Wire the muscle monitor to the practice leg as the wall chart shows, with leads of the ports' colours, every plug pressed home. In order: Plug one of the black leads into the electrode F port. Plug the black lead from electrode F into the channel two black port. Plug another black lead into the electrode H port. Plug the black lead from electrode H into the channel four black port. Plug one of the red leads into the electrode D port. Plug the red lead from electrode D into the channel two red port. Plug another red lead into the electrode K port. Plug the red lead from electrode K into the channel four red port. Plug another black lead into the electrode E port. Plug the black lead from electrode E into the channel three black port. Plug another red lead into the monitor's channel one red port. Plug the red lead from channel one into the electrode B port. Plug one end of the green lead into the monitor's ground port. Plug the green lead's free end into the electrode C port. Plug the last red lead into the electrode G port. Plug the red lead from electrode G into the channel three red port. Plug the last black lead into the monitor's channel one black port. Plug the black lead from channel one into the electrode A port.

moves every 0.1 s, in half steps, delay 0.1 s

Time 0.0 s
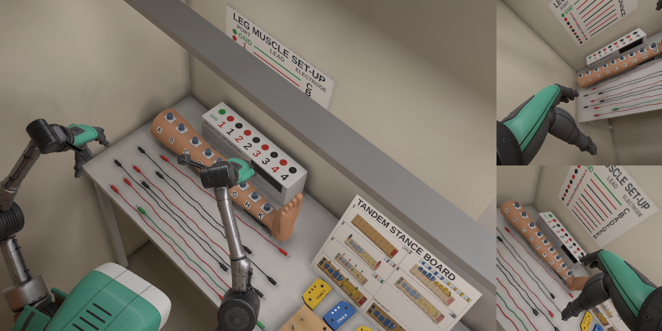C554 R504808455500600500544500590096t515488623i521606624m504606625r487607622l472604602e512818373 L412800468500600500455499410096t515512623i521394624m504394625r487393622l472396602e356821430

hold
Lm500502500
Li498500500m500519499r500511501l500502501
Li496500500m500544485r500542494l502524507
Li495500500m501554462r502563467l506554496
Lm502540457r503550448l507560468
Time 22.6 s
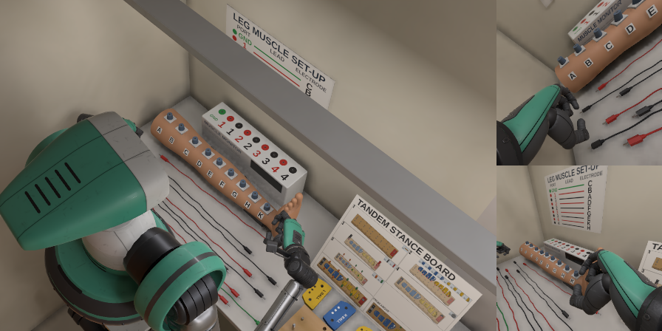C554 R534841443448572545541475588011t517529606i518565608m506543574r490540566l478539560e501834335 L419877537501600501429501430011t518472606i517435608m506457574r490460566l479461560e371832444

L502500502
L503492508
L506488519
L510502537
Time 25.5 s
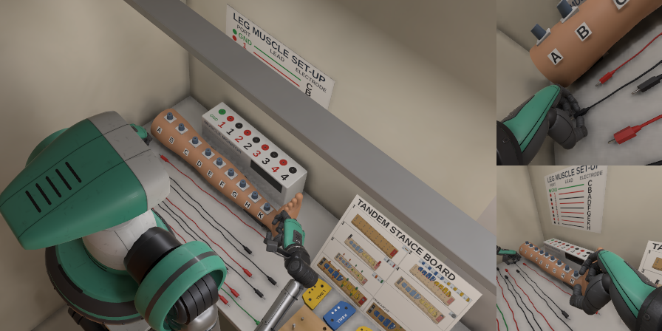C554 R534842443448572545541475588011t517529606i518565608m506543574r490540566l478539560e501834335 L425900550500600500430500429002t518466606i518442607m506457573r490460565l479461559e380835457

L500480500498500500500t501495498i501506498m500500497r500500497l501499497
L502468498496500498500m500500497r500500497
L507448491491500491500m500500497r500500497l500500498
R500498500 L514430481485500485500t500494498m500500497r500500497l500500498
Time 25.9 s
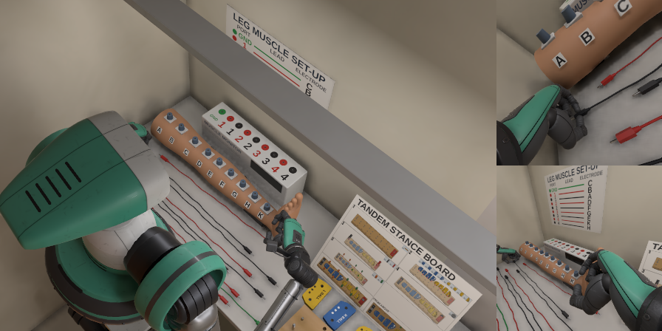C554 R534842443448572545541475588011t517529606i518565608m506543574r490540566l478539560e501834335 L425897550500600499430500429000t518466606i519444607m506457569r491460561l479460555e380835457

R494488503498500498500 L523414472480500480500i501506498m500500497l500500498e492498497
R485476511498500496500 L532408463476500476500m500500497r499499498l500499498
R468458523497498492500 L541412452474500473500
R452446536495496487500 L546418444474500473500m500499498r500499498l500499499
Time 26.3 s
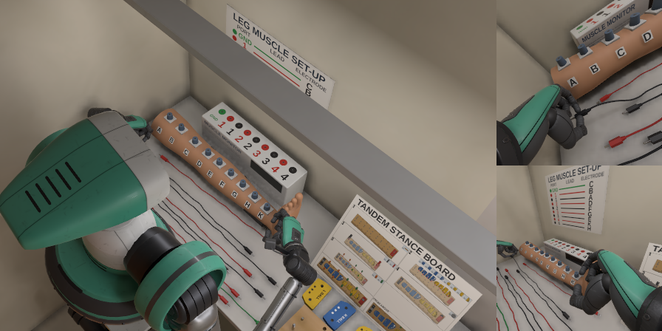C554 R533839444449573545540475588011t517529606i518565608m506543574r490540566l478539560e501834335 L429881544513598487430500429000t518465606i519444608m507457565r490460558l479460552e378834456

R437440546495496485500 L550426439472500473500
R429444553495498485500 L552430437472502473500
R422448557495498487500e514512560 L557434435472502473500i501506496m500499499r499498499l500499499
R420454559495498489500e511514573 L559436431474500473500
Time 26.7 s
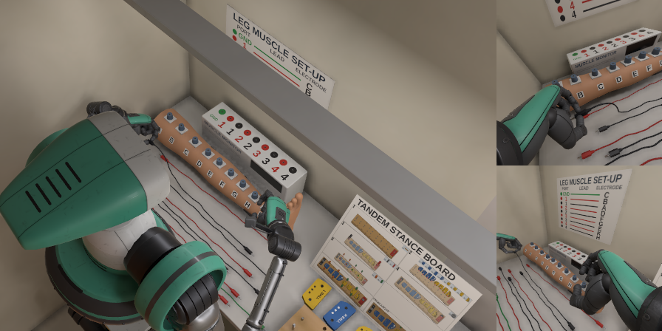C554 R521829452455579541536475590011t517529606i518565608m506543574r490540566l478539560e506835341 L440865531530591470430500429000t518465606i519444608m506456563r490459557l478459551e378835453

R418462560495498489500e506512579 L561440430472500473500
R418470562497498490500e500510582 L559444427472500473500
R416476562497498492500 L561446428474502473500e511506471
R415484564499500494500 L561450428474502475500e495500473
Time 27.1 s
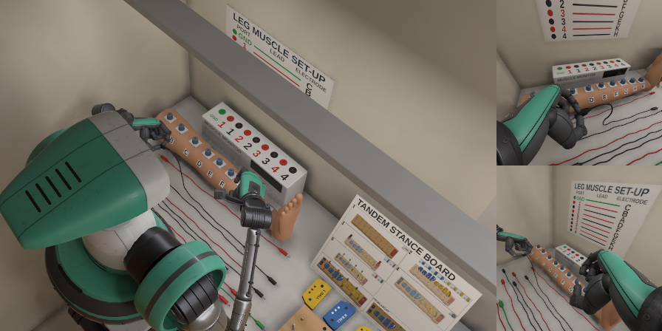C554 R505821465461584537533475591011t517529606i518565608m506543574r490540566l478539560e507838357 L452852516546577455430500429001t518465606i519444608m506455562r490457556l478458551e382837447

R415498564499500494500e510494565 L561454426474502475500e480494478
R418512562e533484553 L563456426474500473500e474492475
R428530557498498498500e528486541 L563464426474500473500e481494472
R441538551500498498500e517488532 L561470430476500476500e487494473
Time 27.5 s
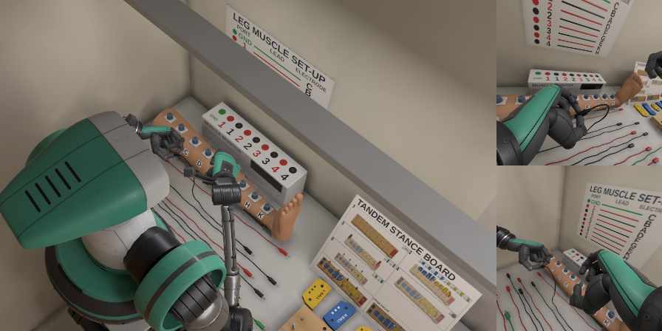C554 R488821478465587535531476592011t517529606i518565608m506543574r490540566l478539560e509837371 L465842501557559443429500429001t518465606i519444608m506455562r490457556l478458551e379836442

R458536536e520488520 L547480446484500482500e486492483
R474528522e525488508 L530488465489500489500e491496489
R489516509e518492502 L514496483495500493500e497500492
hold
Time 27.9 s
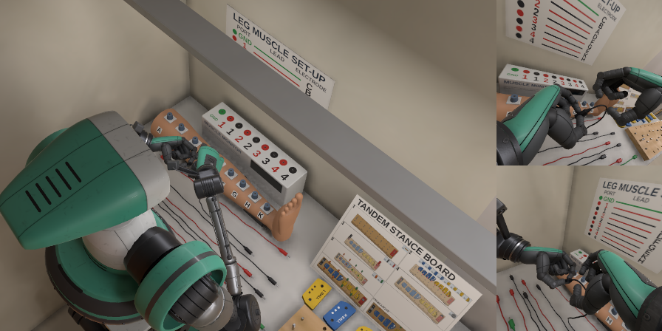C554 R478827486466587535530475592011t517529606i518565608m506543574r490540566l478539560e513834376 L475837489563544436429500429001t518465606i519444608m506455562r490457556l478458551e377835438

hold
hold
hold
hold
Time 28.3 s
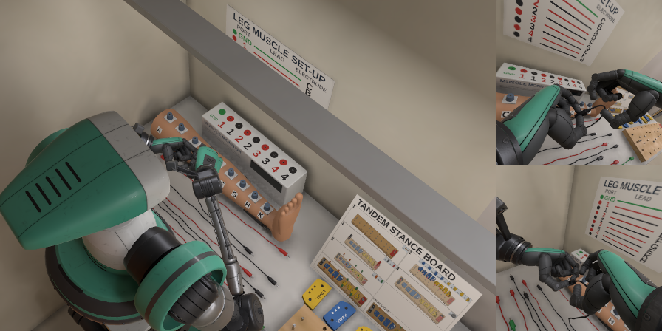C554 R478828486465587535530475592011t517529606i518565608m506543574r490540566l478539560e514834376 L476836488564542436429500429001t518465606i519444608m506455562r490457556l478458551e377835438

R500506502500502502500 Lt501493497i502507495
R497512506502506504500 Lt501492497i502508495
R495518508501508506500 Li502509494
R493524509501508506500 Lt500491496
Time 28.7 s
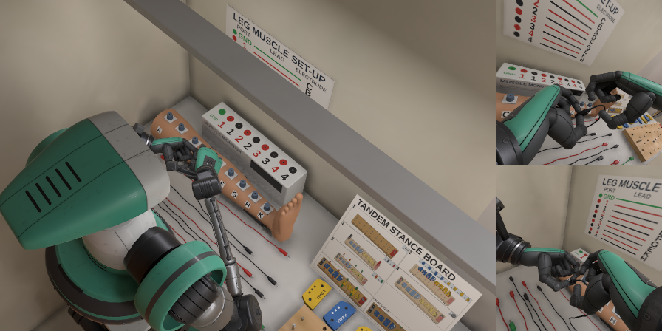C554 R478830487465586536533475591011t517529606i518565608m506543574r490540566l478539560e513834376 L476837488564542436429500429001t518465606i519444608m506455562r490457556l478458551e377835438

R491524511
R491524511t500502500i500497500
R493516509t500505500i500495500
R495512506i500495500
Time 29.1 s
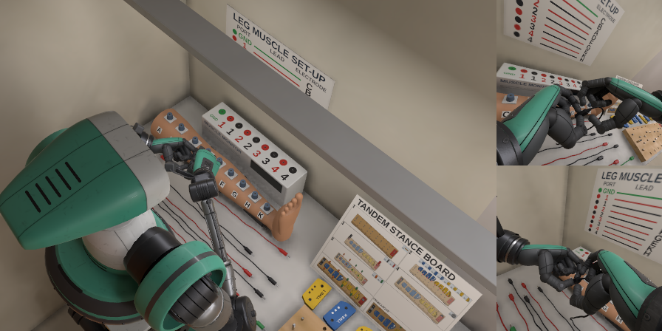C554 R476835489464585537536476590009t517529606i518564608m506543574r490540566l478539560e510836375 L476836488564542436429500429001t518465606i519444608m506455562r490457556l478458551e377835438

Ri501495500
Ri501495500
Rt500497500i501495500
Ri500495500 Lt500494498i501507496
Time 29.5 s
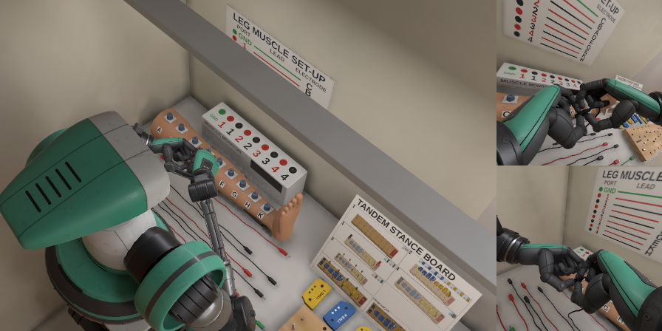C554 R476835490464585538536476590003t517533606i519559608m506543574r490540566l478539560e510836375 L476837488564542436429500429001t518465606i519444608m506455562r490457556l478458551e377835438

R498502500500500500500t500497500i500495500e510496499 L502496498t500498499i500503499
R498500500i500495499e516494502 Lt500501500i500499500
Ri501494499e512494501 L502496500t500501500i500498500
Ri500499499 L500496502t500502500i500497500
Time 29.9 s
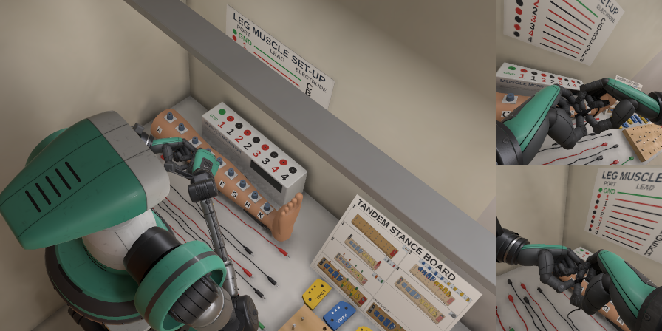C554 R476835490464585538536475590004t517530606i519555608m506543574r490540566l478539560e511835375 L476836488564542436429500429002t518466607i519444608m506455562r490457556l478458551e377835437

Rt501504499i501497498m500500499r500500499l501500499 L491490511t501503501i500497500
Rt501508497i501494496m500500497r500500497l501500497 L480486520t500506500i499492500m500501502r500501501l500501501
Rt501509497i502492496 L473484526t500507500i499491499m500501505r500503503
Rt500508496i502491495m500500497r500500497l501500497 L476488524t500503499m500501506r500502506l501502505
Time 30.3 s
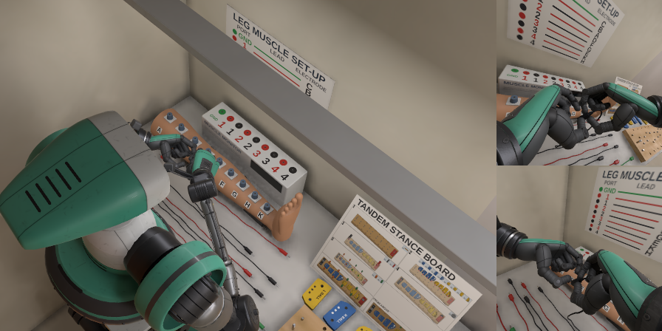C554 R475835490464585538536476590001t518533606i519555608m506543572r490540564l479539558e512835376 L473834491564542436429500429010t518471607i519437608m506455564r490458557l478458551e376835439

Rt500508496i501490495m500500497r500500497l501500497 L485492515t499499500i499498500m500500506r500501504l501501503
Rm500500497r500500497 Lm500500506r500500503l501501505
Rt501508496i501489494m500500497r500500497l500500498 Lt500499500i500502500m500500505r500500502l500501504
Li500501500l500501504
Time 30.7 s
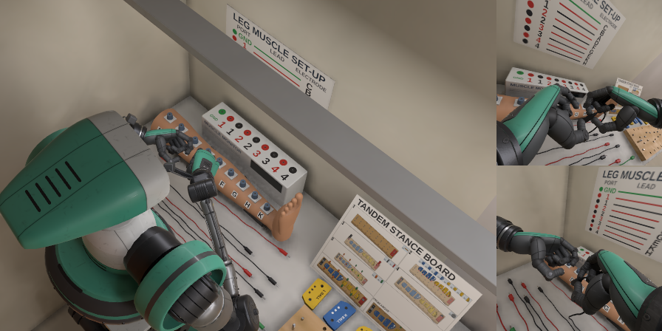C554 R475835490464585538536476590001t518534607i518555609m506543568r491540561l480539555e512835376 L471833493564542436429500429012t517472607i517433608m506456572r490460562l479460556e375835441

Rm500500497r500501497l500500498 Lr500500502l500500502
Lr500500502l501500501
Rm500500497l500501498 Lr500500502
Rm500501498r499501499 Lr500500502
hold
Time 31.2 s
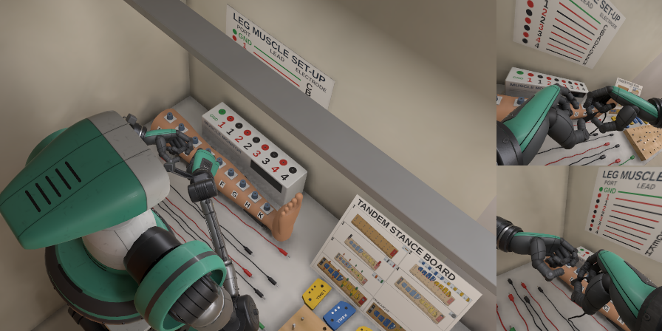C554 R475835490464585538536476590001t518534607i519555609m506543564r491541557l479540552e512835376 L471833493564542436429500429012t518472607i517434608m506456574r490460565l479461559e375834441

hold
Ri502488493m500501499r500501499l500501499
R502498500t501511494i503486492r500502499l500501500
R508496505498496496500t502518490i504481487m500500501r500501500 L498500504504502502500
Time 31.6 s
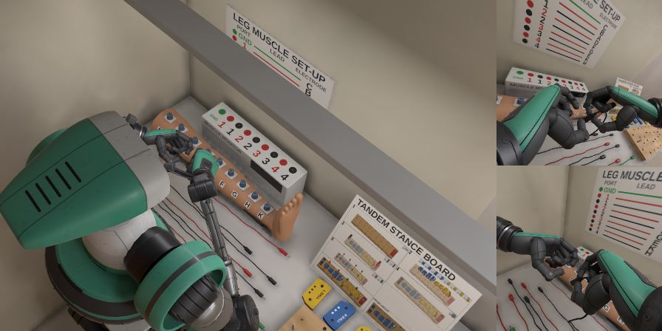C554 R475835490464585538536476590001t518534607i520554609m506545563r490542556l478541551e512835376 L471833493564542436429500429012t518472607i517434608m506456574r490460566l479461559e375834441

R519494514497492492500t502521487i503478483m500500501 L493504509510504503500
R537496528494486483500t502522486i505478482m500500499 L488512515518506506500
R554500539490480479500m500500499r500501499 L486520519525510506500
R564508544488476475500t503522486i505477482 L486528521531512509500
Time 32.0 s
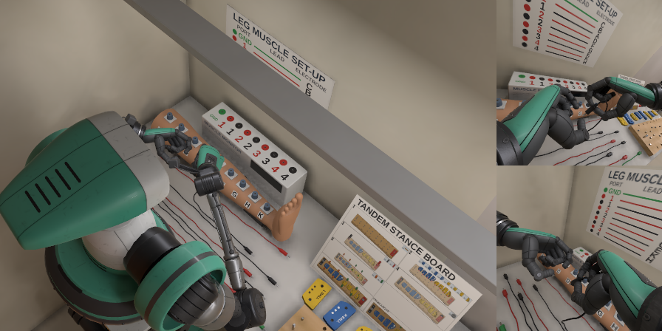C554 R481835493468589532527476593001t517534607i519555610m506545563r490542557l478541551e515832379 L469835495561550438427504432012t518472607i517434608m506456574r490460566l479461559e375834443

R568518545489474473500 L486534521533512509500
R566528543489474471500 L488536517535514509500
R564536540489474471500 L488538515535514509500
R557546536487474473500 L491538513535514509500
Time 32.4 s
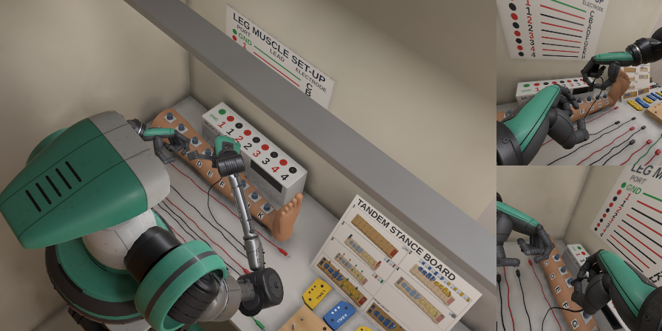C554 R495839502482596520506481598001t517534607i519554610m506545563r490543556l478541551e525823389 L466843500551567447420515442012t518472607i517434608m506456574r490460566l479461559e373833446

R551552533489474473500 L491540513533512509500
R539556528490478477500 L493538511533512509500
R526554521492482481500 L493536509531512509500
R515540510495490487500 L495526506524510506500
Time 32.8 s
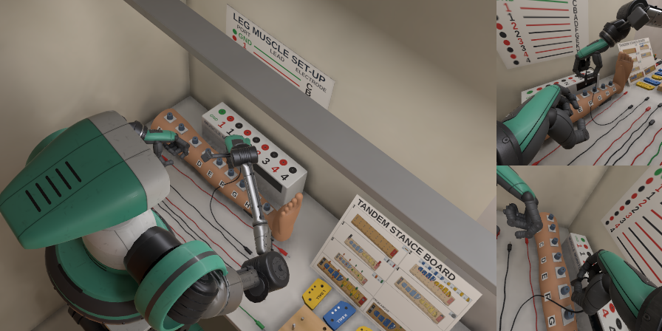C554 R505850508496599509486490599001t517534607i519554610m506545563r490543556l478541551e528816397 L464851503543581460414522453012t518472607i517434608m506456574r490460566l479461559e371832448

R506524503499496494500 L496516504516506504500
R500512500 L498506502
R498504500
L500500500
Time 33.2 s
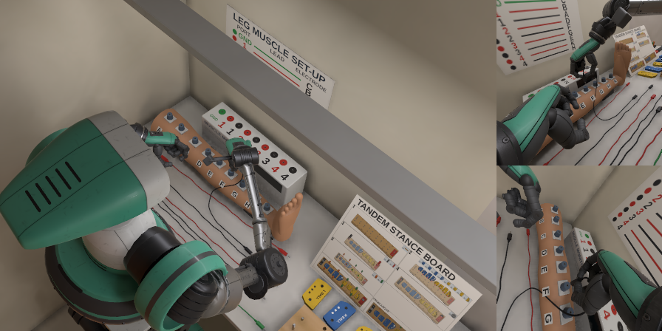C554 R506855509500600508483492598001t517534607i519554610m506545563r490543556l478541551e527816399 L463855504539586466412524459012t518472607i517434608m506456574r490460566l479461559e370831448

hold
Rt503524484i506476480l500501499
R500508500t503525483i506475479
R498516500498500502500
R500516500
R502510502
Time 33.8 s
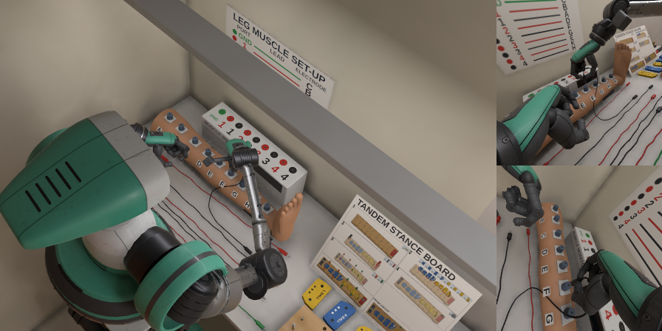C554 R506857509500600507483493598001t517534607i519554610m506545563r490543556l478542551e526816399 L463855504539586466412524459012t518472607i517434608m506456574r490460566l479461559e370831448

R502506504
R502506504
R500506502
R500508498
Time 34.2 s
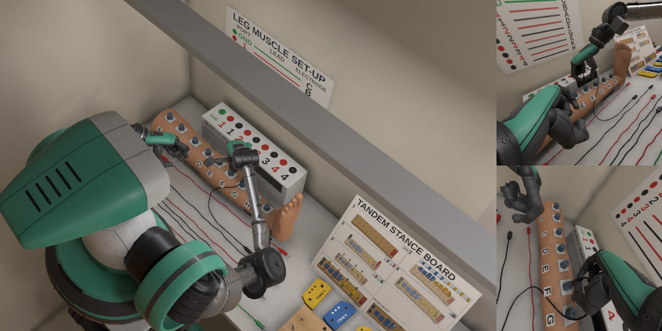C554 R506859509499600507483493598001t517534607i519554610m506545563r490543556l478542551e526816399 L463855504539586466412524459012t518472607i517434608m506456574r490460566l479461559e370831448

R498510498
R500514498
hold
hold
